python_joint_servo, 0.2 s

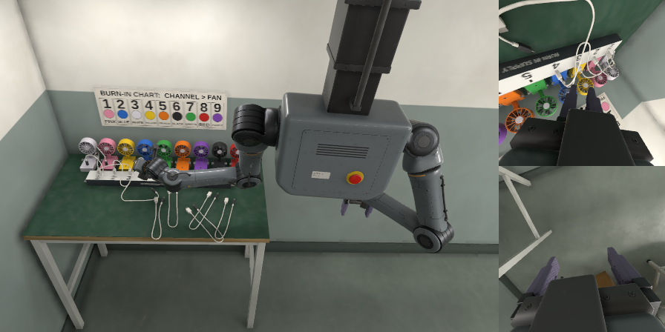R joints -25 26 -33 127 70 -97 -30, 219 -235 61, 0 0 -100, 0 -100 0, 94. L joints 26 -7 100 101 -42 -52 110, 302 706 146, 60 58 -55, -17 76 62, 21. Torso joints 532. Base. Camera -835 251 1133, 78 -1 -63, 4 -100 7
right.servo_j([-0.431, 0.453, -0.572, 2.217, 1.225, -1.686, -0.515])
right.gripper.move(0.094)
left.servo_j([0.452, -0.115, 1.745, 1.771, -0.727, -0.912, 1.921])
left.gripper.move(0.021)
torso.move(0.532)
base.move(0.000, 0.000, 0.000)

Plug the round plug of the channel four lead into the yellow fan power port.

right.servo_j([-0.431, 0.449, -0.569, 2.215, 1.226, -1.684, -0.521])
left.servo_j([0.489, -0.137, 1.778, 1.784, -0.715, -0.918, 1.939])
torso.move(0.533)
